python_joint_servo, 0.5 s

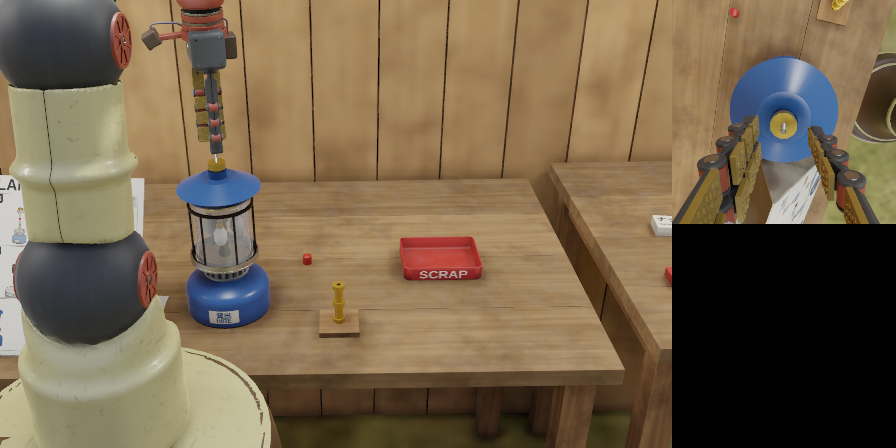R joints 2 10 21 92 0 56 71, 595 -17 336, 1 0 -100, -95 -30 -1, 45. Torso joints 247. Base. Camera -600 -268 825, 88 4 -48, 4 -100 -1
arm.servo_j([0.032, 0.175, 0.368, 1.609, 0.002, 0.979, 1.233])
arm.gripper.move(0.045)
torso.move(0.247)
base.move(0.000, 0.000, 0.000)

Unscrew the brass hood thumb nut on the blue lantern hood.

arm.servo_j([0.029, 0.199, 0.398, 1.619, -0.003, 0.920, 1.609])
